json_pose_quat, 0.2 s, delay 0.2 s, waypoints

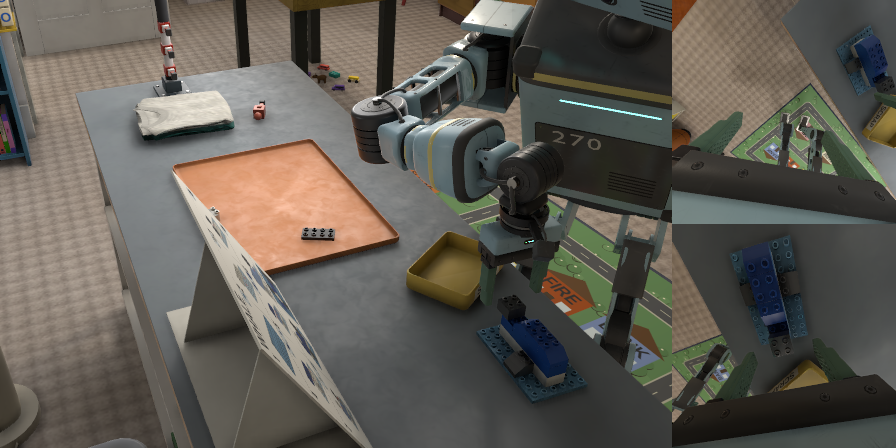R 523 -51 89, 0 1 -100, 74 -67 -1, 77. L 428 205 235, 0 0 -100, 0 -100 0, 110. Base. Camera 1421 111 780, -74 -39 -55, -46 89 0
{"right": {"position": [0.523, -0.051, 0.089], "rotation": [0.004, -0.915, -0.404, 0.001], "gripper": 0.077}, "left": {"position": [0.428, 0.205, 0.235], "rotation": [0.000, 1.000, 0.000, 0.000], "gripper": 0.110}, "base": [0.000, 0.000, 0.000]}

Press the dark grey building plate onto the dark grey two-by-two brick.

{"right": {"position": [0.518, -0.093, 0.112], "rotation": [0.003, -0.913, -0.408, 0.000]}, "left": {"position": [0.428, 0.204, 0.235]}}
